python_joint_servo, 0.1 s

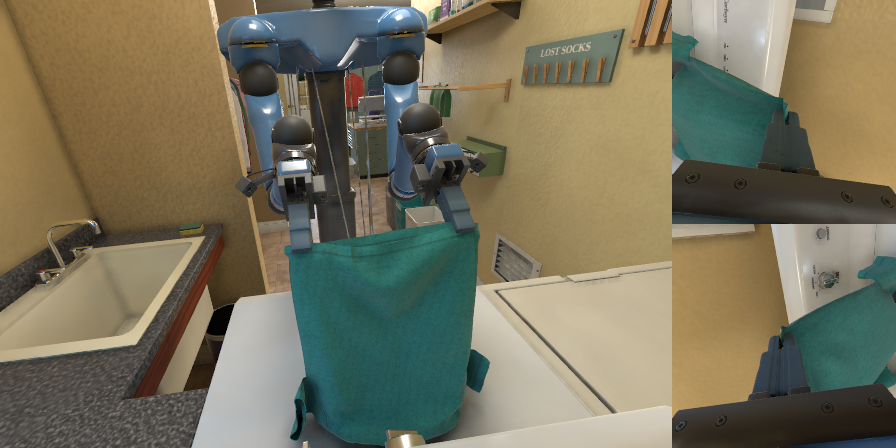R joints -12 29 105 -10 -79 -81, 718 -122 1276, 82 0 -57, -57 0 -82, 3. L joints -13 30 104 -11 -79 -80, 719 113 1278, 83 1 -56, 56 0 83, 3. Torso joints 843. Base. Camera 1113 -103 1478, -91 7 -40, 11 99 -7
right.servo_j([-0.204, 0.508, 1.830, -0.175, -1.380, -1.420])
right.gripper.move(0.003)
left.servo_j([-0.224, 0.518, 1.820, -0.193, -1.381, -1.404])
left.gripper.move(0.003)
torso.move(0.843)
base.move(0.000, 0.000, 0.000)

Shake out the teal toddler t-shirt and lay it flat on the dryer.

right.servo_j([-0.212, 0.433, 1.902, -0.178, -1.390, -1.412])
left.servo_j([-0.234, 0.441, 1.888, -0.198, -1.382, -1.392])
left.gripper.move(0.000)
